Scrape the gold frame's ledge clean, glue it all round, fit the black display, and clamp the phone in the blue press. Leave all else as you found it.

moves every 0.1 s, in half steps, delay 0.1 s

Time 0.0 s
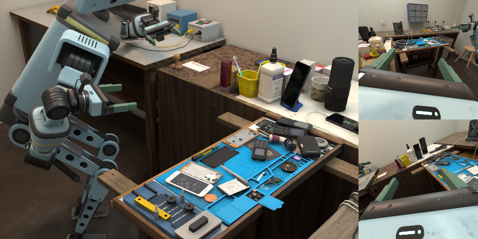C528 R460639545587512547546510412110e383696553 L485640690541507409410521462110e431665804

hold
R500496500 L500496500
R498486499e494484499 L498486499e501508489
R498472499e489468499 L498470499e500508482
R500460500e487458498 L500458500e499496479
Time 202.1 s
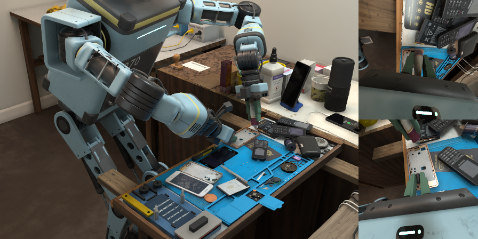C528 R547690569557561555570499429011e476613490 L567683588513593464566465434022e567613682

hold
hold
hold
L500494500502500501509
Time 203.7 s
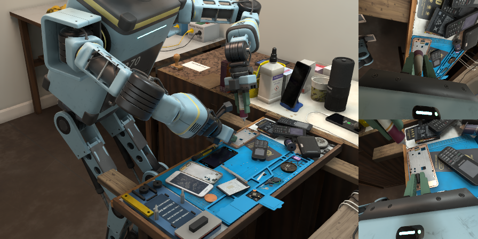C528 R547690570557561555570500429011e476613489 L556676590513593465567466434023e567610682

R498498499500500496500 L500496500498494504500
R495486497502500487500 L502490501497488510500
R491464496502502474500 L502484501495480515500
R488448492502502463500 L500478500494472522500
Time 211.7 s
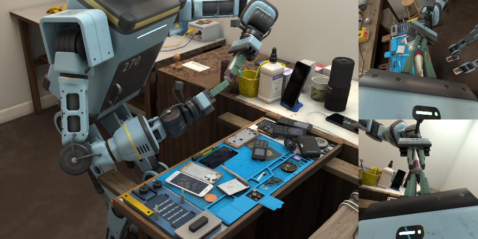C528 R538637564578463550523442422011e423678519 L539632569451563439456542579023e568602680

hold
hold
hold
L498504499
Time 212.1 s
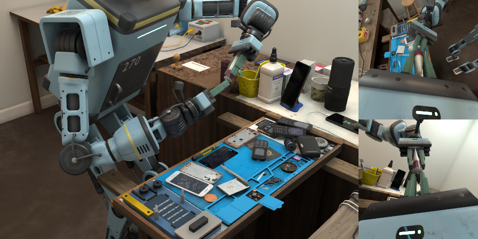C528 R538637564578463550523442422011e423678519 L539632569451562439456542579023e568602679

hold
L498506499
L497506501
L498506499
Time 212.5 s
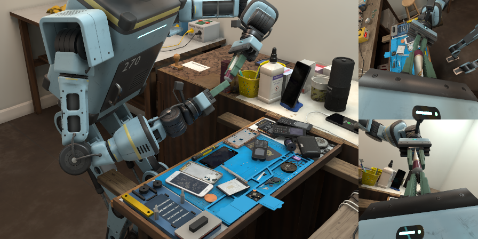C528 R538637564578463550523442422011e423678519 L539632569451562439456542579023e568602680

L499504497
L500502496
L501502494
L499502497
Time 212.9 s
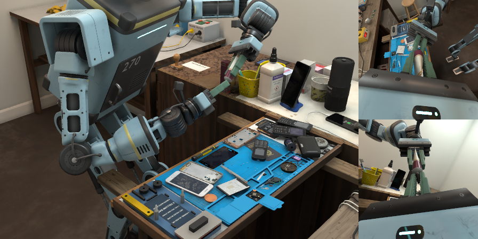C528 R538637564578463550523442422011e423678519 L539632569450562440456542579023e568602680

L498504499
L497504501
L495504502
L496504500
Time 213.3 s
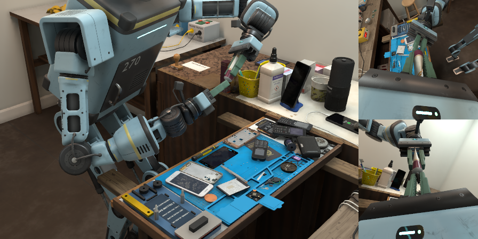C528 R538637564578463551523442422011e423678519 L539632570451562439456542579023e568602680

L497502496
L498502495
L499502493
L497502496
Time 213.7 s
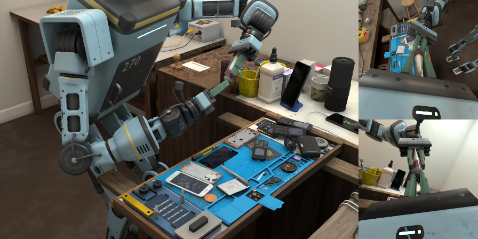C528 R538637564578463550523442422011e423678519 L539632569451563440456542579023e568602679

L496502500
L495504502
hold
hold
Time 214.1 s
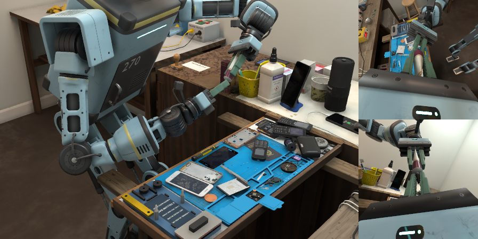C528 R538637564578463551523442422011e423678519 L539632570451562439456543579023e568602680

L499504497
hold
hold
hold
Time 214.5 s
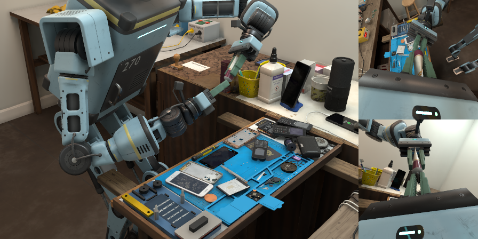C528 R538637564578463551523442422011e423678519 L539632569451562439456542579023e568602680

L500500500
L501498503
L501498503
hold
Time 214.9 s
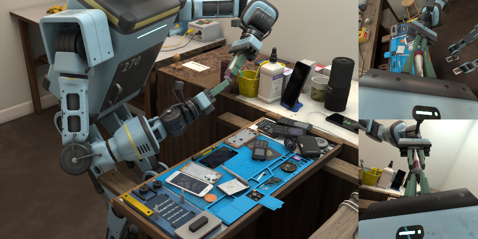C528 R538637564578463551523442422011e423678519 L539632570451562439456542579023e568602680

hold
L499502497
hold
L498502499
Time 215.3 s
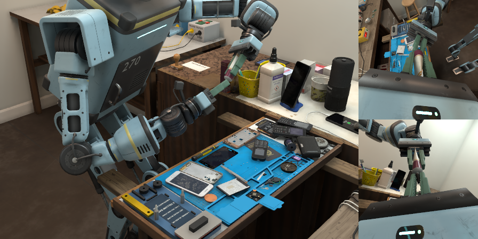C528 R538637564578463551523442422011e423678519 L539632570451562439456542579023e568602680

L498502499
hold
hold
L501498503e500492500
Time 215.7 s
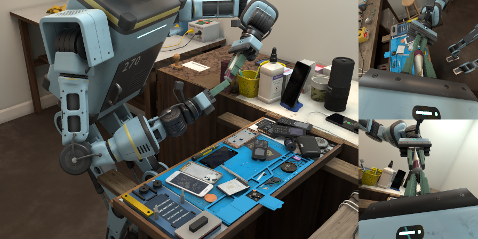C528 R538637564578463551523442422011e423678519 L539632570451562439456542579023e568602680

L503496504
hold
hold
hold
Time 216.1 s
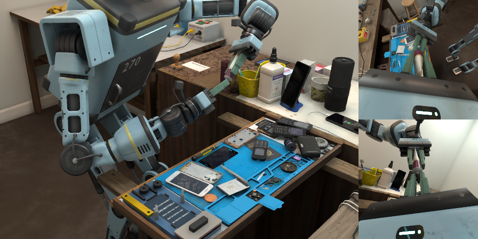C528 R538637564578463551523442422011e423678519 L540631570451562440456542579023e568601680

L498502499
L497504496
L496504498
hold
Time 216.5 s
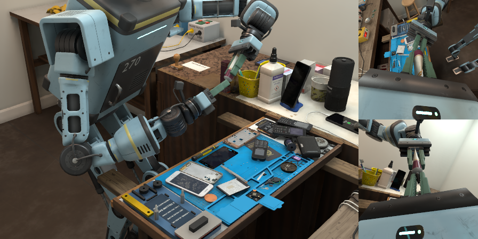C528 R538637564578463551523442422011e423678519 L539632570451563439456542579023e568601680

hold
hold
L500502500
L501502498
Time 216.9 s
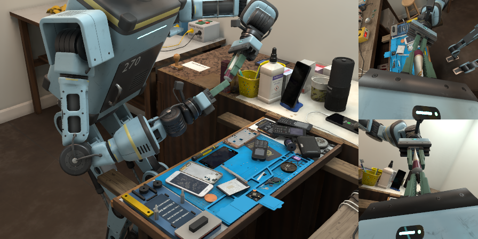C528 R538637564578463551523442422011e423678519 L539632570451562439456542579023e568601680

hold
hold
L501500498
hold
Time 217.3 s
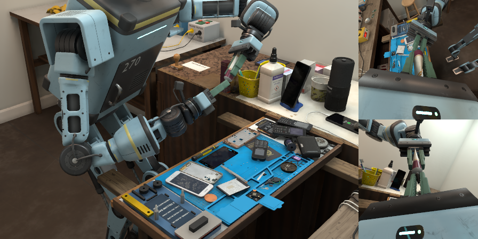C528 R538637564578463551523442422011e423678519 L539632570450562439456542579023e568602680

L499500497
hold
L498500499
L497500501
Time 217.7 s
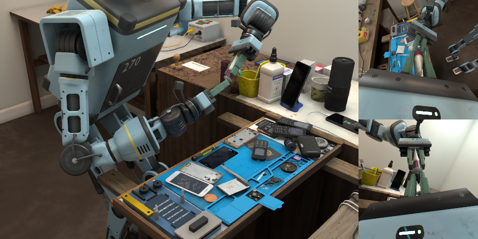C528 R538637564578463550523442422011e423678519 L539632570451563440456542579023e568601680

hold
L497502501
hold
L500504500
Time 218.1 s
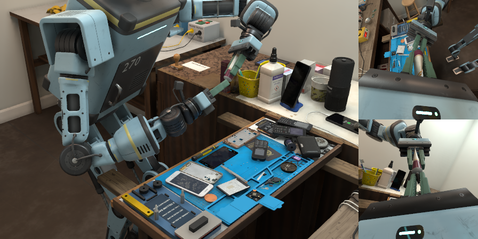C528 R538637564578463551523442422011e423678519 L539632570451563439456542579023e568601680

hold
L503502499
hold
L502502496
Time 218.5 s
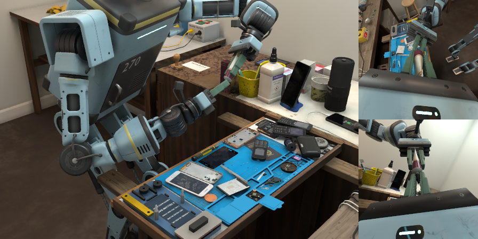C528 R538637564578463551523442422011e423678519 L539632570450562439456542579023e568602680

L502500496
hold
L499498497
hold
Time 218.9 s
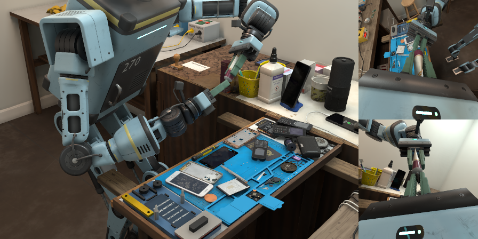C528 R538637564578463550523442422011e423678519 L539632570450562440456542580023e568602680

L496498498
L496500500
L497502501
L500504500
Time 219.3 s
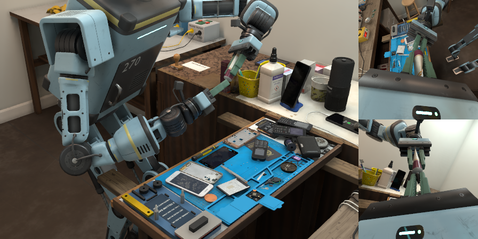C528 R538637564578463551523442422011e423678519 L539632570451563439456542579023e568601680

L499504497
hold
hold
hold
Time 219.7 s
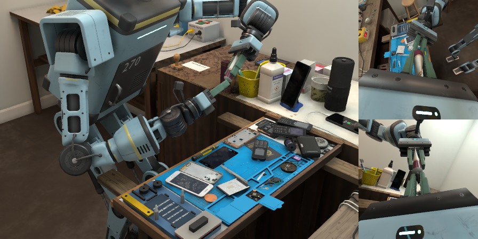C528 R538637564578463551523442422011e423678519 L539632570451562439456542579023e568602680

L498504499511484514500
L496504498524468529500
L497502496533458541500
L497502496537452547500e500476496
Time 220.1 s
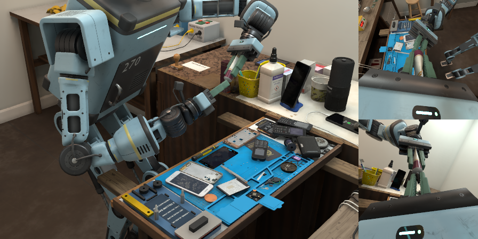C528 R538637564578463551523442422011e423678519 L539632570451562439440526575023e568601680

L499502497540448551500
L498502499540448551500
L499502497536454544500
L499502497531462537500e499476497
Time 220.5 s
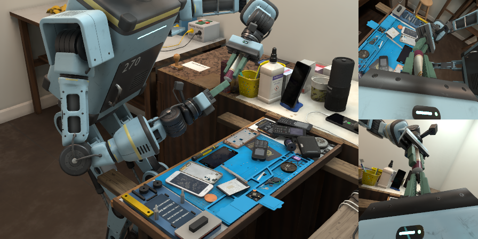C528 R538637564578463551523442422011e423678519 L539632569451562439415481549023e568596680

L499502497519476520500
hold
hold
L498502499500500500500
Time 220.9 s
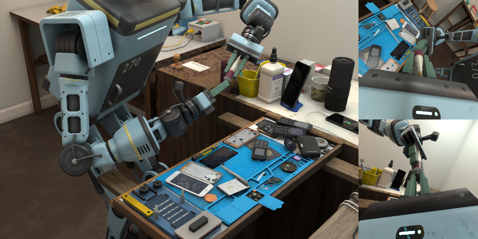C528 R538637564578463551523442422011e423678518 L539632569451563439413465534023e568593680

hold
L499502497497502496500
L497502496485518481500
L496502498473536464500
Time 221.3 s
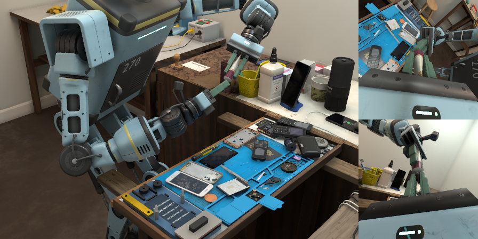C528 R538637564578463551523442422011e423678518 L539632569451562439413467536023e568593680

L498504499462550450500
L499504497455560442500e502524496
L499504497450566438500
L496502498447570432500
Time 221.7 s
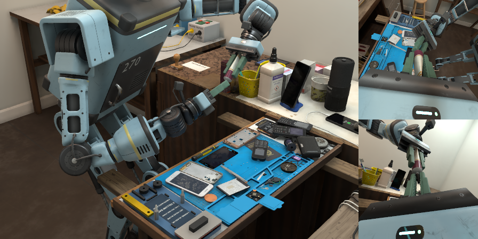C528 R538637564578463550523442422011e423678518 L539632569451562439430514570023e568598680

L496504498445572431500
L496502498445572431500e501528494
L499504497448570434500
L499504497452564439500
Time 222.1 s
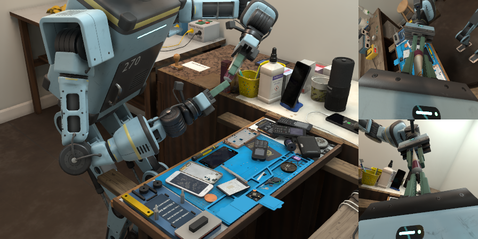C528 R538637564578463550523442422011e423678519 L539632570451563439491565575023e568604680

L498504499458556446500
L496502498465546454500e500512496
L496502498480528472500
hold
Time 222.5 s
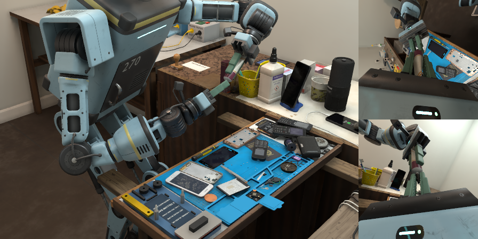C528 R538637564578463550523442422011e423678519 L539632570451563440541578548023e568609679

hold
hold
L500500500
L501498503503498504500
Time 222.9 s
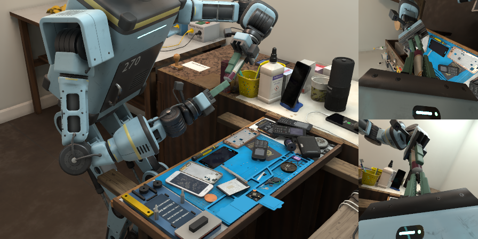C528 R538637564578463550523442422011e423678519 L539632570451563440543577546023e568609679

L503498504516478521500
L504498502532456540500
L502498501544442555500e501474503
L502496501550434562500
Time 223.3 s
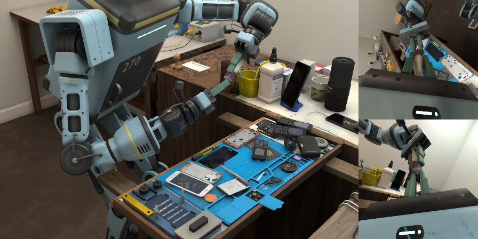C528 R538637564578463551523442422011e423678519 L539632570451563440515575565023e568607679

L500496500548436561500
L500496500542446552500
L500498500525468530500
hold
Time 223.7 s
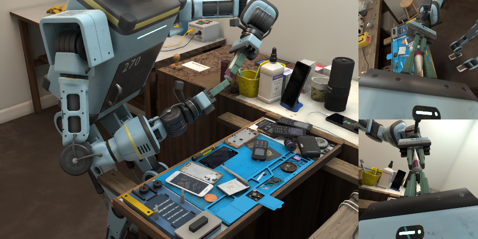C528 R538637564578463551523442422011e423678519 L539631570451563440459544580023e568602680

L498502499
L496504498
L495504496499500502500
L495504496
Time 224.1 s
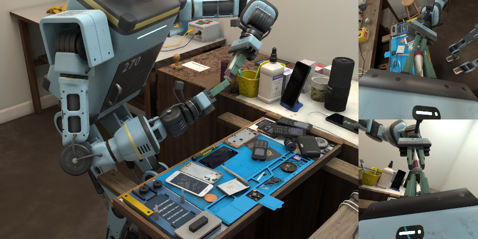C528 R538637564578463551523442422011e423678519 L539632570451563439456543579023e568602680

hold
hold
hold
L497500496
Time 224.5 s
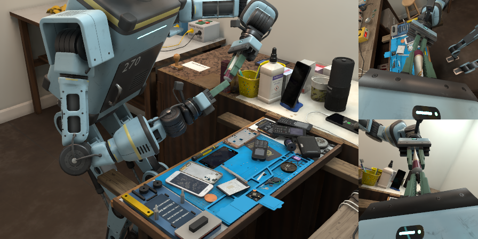C528 R538637564578463551523442422011e423678519 L539632570451562439456542579023e568602680

hold
L499500497
L499498497
L498498495
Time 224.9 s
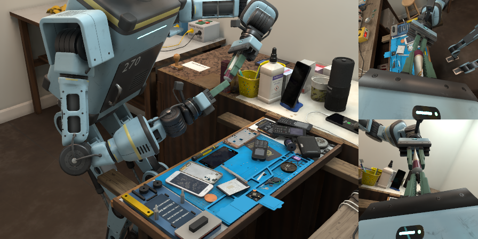C528 R538637564578463550523442422011e423678519 L539632569451562439456542579023e568602680

hold
hold
hold
hold
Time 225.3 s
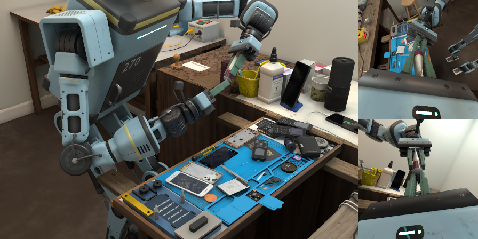C528 R538637564578463550523442422011e423678519 L539632569451563440456542579023e568602679

L498500499498500499505
R499500502502498501500 L497502501497502496500
R499502502506490510500 L497502501489514486500
R501502503514482518500 L500502500479528474500e500506500
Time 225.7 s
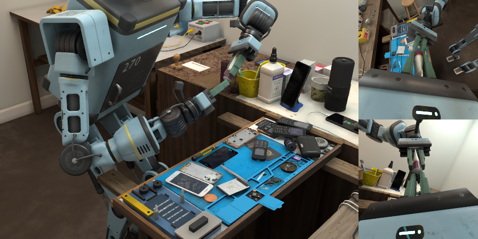C528 R538637564578463551525443421011e423678519 L539632569451563439458544579021e568602679

R502500501518476522500 L501502498474536467505
R499502502521472526500 L498502499471538464500
R498502504522470528500 L498500499468542460500
R498500504523470531500 L499500502466546456500
